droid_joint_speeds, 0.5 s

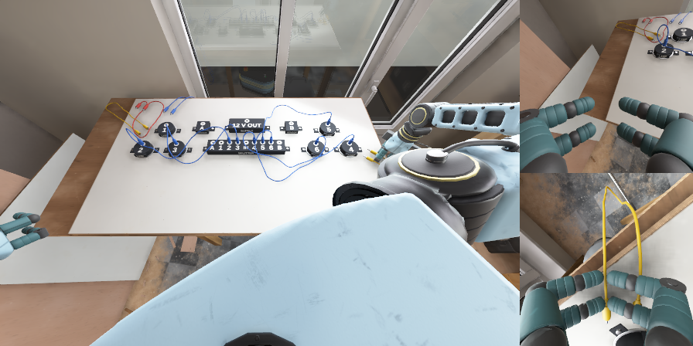R joints 57 115 -101 96 103 -49 -136, 187 -624 12, 0 0 -100, -34 94 0, 3, tips 19 -10 108, 19 8 107, -19 9 107, -19 -9 107. L joints -27 44 33 135 46 -65 87, 460 393 183, 78 0 -62, -18 -95 -23, 26, tips 19 21 109, 19 -21 109, -19 -21 109, -19 21 109. Torso joints 695. Base. Head -30 61. Camera 107 -34 576, 41 -24 -88, -51 -86 0

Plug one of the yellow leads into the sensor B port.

[0.00, -0.03, -0.03, -0.03, 0.01, 0.03, 0.00, 1.00, 0.000, 0.009, 0.002, 0.000, -0.011, 0.000, 0.000, 0.000, 0.000, 0.000, 0.005, 0.000, 0.00, 0.00, -0.01, 0.00, 0.00, 0.00, 0.01, 0.77, 0.000, 0.000, 0.000, 0.000, 0.000, 0.000, 0.000, 0.000, 0.000, 0.000, 0.000, 0.000, 0.000, 0.000, 0.000, 0.000, 0.00, 0.00]
